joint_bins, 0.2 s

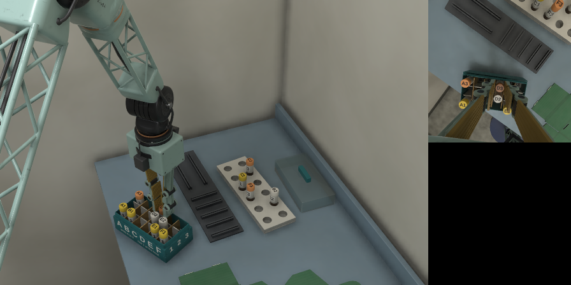R joints 43 41 114 0 25 17, 535 -478 97, 0 0 -100, -87 -49 0, 25. Torso joints 152. Base. Camera -511 -268 1165, 73 -25 -63, -35 -94 -3

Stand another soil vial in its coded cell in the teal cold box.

128 128 128 128 128 128 54 128 128 128 128
